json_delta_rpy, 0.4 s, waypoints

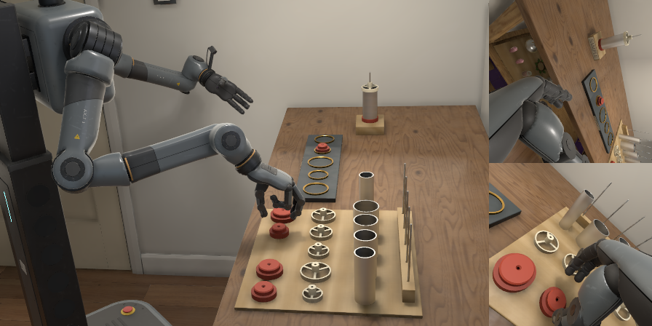R 311 -542 69, -1 0 -100, 75 -66 0, 52, tips 17 12 123, 27 81 124, 6 81 125, -13 40 67. L 632 95 137, -33 -94 3, -68 26 68, 96, tips 17 13 122, 29 -106 123, 6 -107 125, -18 -107 121. Base. Camera -513 -1656 821, 50 76 -41, 81 -58 -8

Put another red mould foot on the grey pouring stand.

{"right": {"position": {"x": 0.1, "y": 0.0, "z": -30.2}, "grip": 0.39, "thumb": {"thumb_x": 0.0, "thumb_y": 7.2, "thumb_z": 0.0}, "index": {"index_x": -0.3, "index_y": -8.5, "index_z": 0.0}, "middle": {"middle_x": 0.0, "middle_y": -9.6, "middle_z": 0.0}, "ring": {"ring_x": 0.0, "ring_y": 0.0, "ring_z": 0.1}}, "left": {"position": {"x": -0.3, "y": 0.1, "z": 0.0}}}
